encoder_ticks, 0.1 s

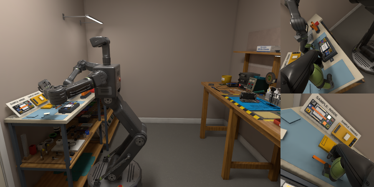R joints 101 22 -119 108 -129 66 -77, 497 -53 25, 0 0 -100, 100 -3 0, 7, tips 17 30 106, 18 61 108, 6 44 73, -10 40 65, -21 39 59. L joints 73 63 -74 116 108 -65 -44, 380 172 82, 0 -1 -100, 2 100 -1, 30, tips 16 -16 107, 16 -78 108, 6 -44 74, -10 -40 66, -21 -39 60. Torso joints 430. Base. Camera -300 1425 518, 4 -97 -25, -100 -4 -1
3195,2300,694,3277,585,2799,1169,7,17,30,106,18,61,108,6,44,73,-10,40,65,-21,39,59,2874,2760,1204,3364,3276,1304,1542,30,16,-16,107,16,-78,108,6,-44,74,-10,-40,66,-21,-39,60,430,0,0,2048

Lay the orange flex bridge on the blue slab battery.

3175,2295,688,3269,565,2791,1178,6,17,31,105,18,60,107,6,43,74,-10,40,65,-21,39,60,2871,2761,1202,3363,3270,1305,1541,29,17,-17,107,16,-78,108,6,-44,74,-10,-40,66,-21,-39,59,430,0,0,2048
